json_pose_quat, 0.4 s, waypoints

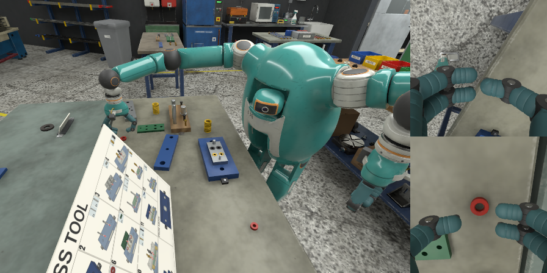R 594 -356 38, -1 0 -100, 90 -43 -1, 34, tips 0 -26 129, 12 25 131, -12 25 130. L 312 420 177, 0 0 -100, 100 0 0, 3, tips 0 11 129, 12 -10 131, -12 -10 131. Base. Camera 765 452 553, -50 -65 -57, -81 59 3
{"right": {"position": [0.594, -0.356, 0.038], "rotation": [0.003, -0.847, -0.532, 0.002], "gripper": 0.034, "thumb": [0.000, -0.026, 0.129], "index": [0.012, 0.025, 0.131], "middle": [-0.012, 0.025, 0.130]}, "left": {"position": [0.312, 0.420, 0.177], "rotation": [0.000, 0.708, 0.706, -0.003], "gripper": 0.003, "thumb": [0.000, 0.011, 0.129], "index": [0.012, -0.010, 0.131], "middle": [-0.012, -0.010, 0.131]}, "base": [0.000, 0.000, 0.000]}

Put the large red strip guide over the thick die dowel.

{"right": {"position": [0.594, -0.359, 0.011], "rotation": [0.001, -0.847, -0.532, 0.004], "thumb": [0.000, -0.024, 0.129], "index": [0.012, 0.023, 0.131], "middle": [-0.012, 0.023, 0.130]}, "left": {"index": [0.012, -0.009, 0.131]}}
